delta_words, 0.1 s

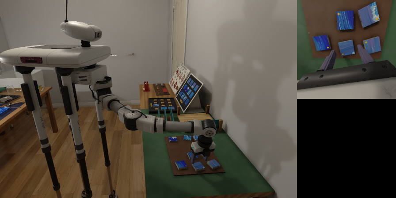R 257 666 773, -6 98 20, 96 0 29, 65. Base. Camera 725, -1 38 93, 100 2 0

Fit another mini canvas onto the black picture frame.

R left 1 down 27 near 1 tipaway 0
